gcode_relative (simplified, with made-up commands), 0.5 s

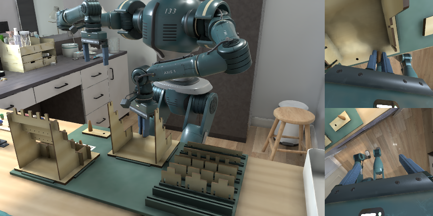R 297 -198 241, 1 0 -100, 0 -100 0, 110. L 382 135 39, 3 0 -100, -25 -97 0, 14. Base. Camera 1035 726 487, -73 -57 -38, -61 79 -1

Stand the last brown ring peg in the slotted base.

T2 G91 G1 X-0.1 Y0.1 Z7.0 A-0.1 B-0.3 C0.0 S30.3
